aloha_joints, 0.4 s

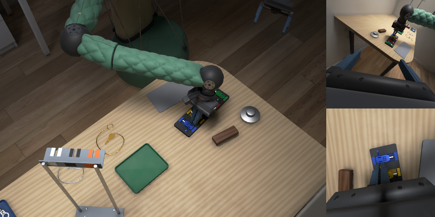R joints 96 57 -100 88 -104 96 -60, 849 -522 784, -1 -34 -94, -100 -3 2, 3. L joints 50 27 -37 107 -102 60 -9, 815 -31 897, 29 -88 -38, -92 -37 15, 110. Torso joints 448. Camera 1289 -1071 1963, -40 36 -84, 71 70 -4
[0.874, 0.464, -0.644, 1.864, -1.773, 1.055, -0.149, 1.00, 1.681, 0.990, -1.747, 1.543, -1.810, 1.668, -1.056, 0.03, 0.448]

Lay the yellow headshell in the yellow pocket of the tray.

[0.874, 0.464, -0.644, 1.865, -1.773, 1.055, -0.149, 1.00, 1.673, 0.990, -1.749, 1.543, -1.816, 1.660, -1.056, 0.00, 0.448]
